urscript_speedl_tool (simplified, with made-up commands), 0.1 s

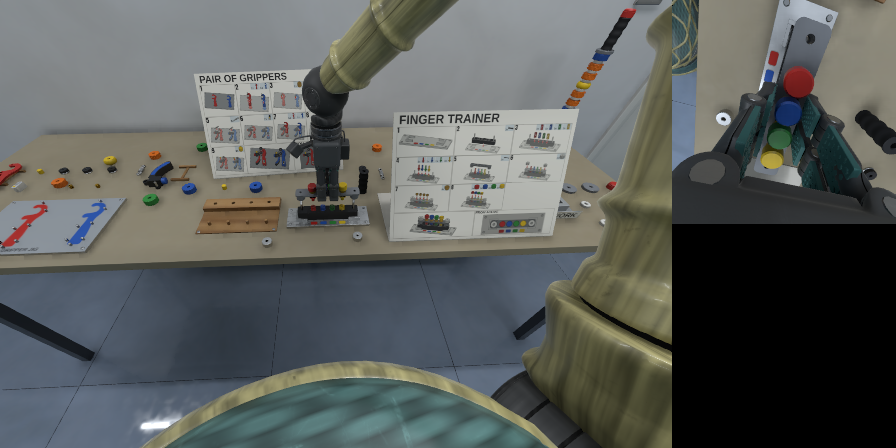R -21 413 518, -1 100 0, -5 0 100, 27. Base. Head -17 46. Camera 511, 0 72 70, 100 0 0

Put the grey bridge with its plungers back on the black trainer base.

speedl(in_tool([-0.003, 0.000, 0.017, 0.00, 0.00, 0.00]), a=5)
rq_move(202)
set_base([0.000, 0.000, 0.00])
set_head([0.00, 0.00])
